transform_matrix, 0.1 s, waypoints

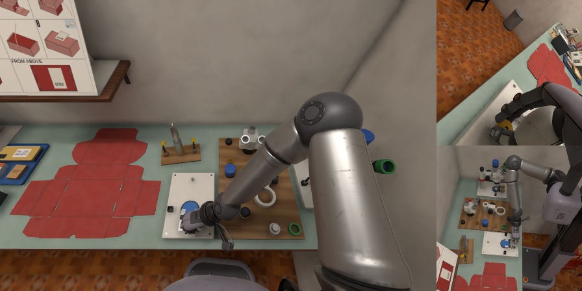R 245 90 46, -1 0 -100, -13 99 0, 9, tips 15 29 103, 19 45 104, 6 56 106, -8 35 48. Base. Camera 121 6 681, 59 5 -81, 8 -100 0
matrix: -0.991 -0.134 -0.008 0.245 -0.134 0.991 -0.002 0.090 0.008 -0.001 -1.000 0.046; gripper: 0.009; thumb: 0.015 0.029 0.103; index: 0.019 0.045 0.104; middle: 0.006 0.056 0.106; ring: -0.008 0.035 0.048
base: 0.000 0.000 0.000

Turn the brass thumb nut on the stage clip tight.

matrix: -0.997 -0.082 0.000 0.249 -0.082 0.997 -0.001 0.091 0.000 -0.001 -1.000 0.046; gripper: 0.000; thumb: 0.014 0.036 0.101; index: 0.019 0.045 0.103; middle: 0.005 0.041 0.100
